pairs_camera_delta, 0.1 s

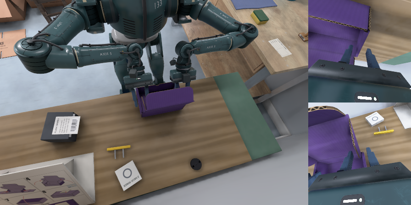R -52 1 607, 14 95 29, -97 19 -16, 40. L 138 -47 700, 6 83 55, 97 -18 15, 40. Base. Camera 1463, 8 -38 -92

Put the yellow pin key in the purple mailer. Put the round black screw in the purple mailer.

R: position x=-15 y=-41 z=-5 rotation rx=+7.8 ry=-1.3 rz=+1.2 | L: position x=+5 y=-25 z=-22 rotation rx=-0.1 ry=+0.0 rz=-0.1 | base forward=+0 left=+0 turn_left=+0.0
